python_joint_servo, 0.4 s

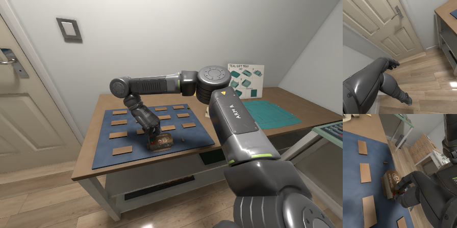R joints 119 31 -113 85 121 -113 -157, 463 -226 82, 0 0 -100, -89 -45 0, 10, tips 15 34 124, 24 59 125, 6 59 125, -10 43 56, -22 41 51. L joints 134 85 -79 105 92 -98 20, 405 450 288, 0 0 -100, -100 0 0, 96, tips 15 12 123, 21 -106 124, 4 -106 125, -13 -107 122, -28 -104 102. Torso joints 177. Base. Head -38 30. Camera 152 -54 470, 59 -53 -61, -60 -79 11
right.servo_j([2.068, 0.545, -1.977, 1.483, 2.113, -1.968, -2.737])
right.gripper.move(0.010)
right.move_thumb(0.015, 0.034, 0.124)
right.move_index(0.024, 0.059, 0.125)
right.move_middle(0.006, 0.059, 0.125)
right.move_ring(-0.010, 0.043, 0.056)
right.move_little(-0.022, 0.041, 0.051)
left.servo_j([2.341, 1.488, -1.375, 1.837, 1.607, -1.715, 0.352])
left.gripper.move(0.096)
left.move_thumb(0.015, 0.012, 0.123)
left.move_index(0.021, -0.106, 0.124)
left.move_middle(0.004, -0.106, 0.125)
left.move_ring(-0.013, -0.107, 0.122)
left.move_little(-0.028, -0.104, 0.102)
torso.move(0.177)
base.move(0.000, 0.000, 0.000)
head.move(-0.658, 0.527)

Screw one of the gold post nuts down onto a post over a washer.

right.servo_j([2.060, 0.545, -1.978, 1.484, 2.106, -1.961, -2.735])
right.gripper.move(0.000)
right.move_thumb(0.016, 0.044, 0.120)
right.move_index(0.022, 0.053, 0.124)
right.move_middle(0.006, 0.055, 0.123)
right.move_little(-0.021, 0.041, 0.051)
